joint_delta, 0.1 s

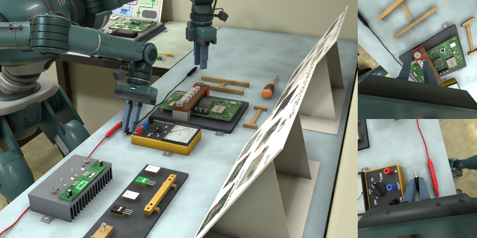R joints 100 -10 -113 83 -85 96 -16, 406 16 815, 13 -49 -86, -97 -26 0, 11. L joints 113 63 -106 105 101 -91 -78, 437 313 924, 0 0 -100, 87 -49 0, 30. Torso joints 291. Base. Camera 1192 -788 1413, -54 71 -46, 80 61 0

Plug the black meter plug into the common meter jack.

R509503508504506507498489
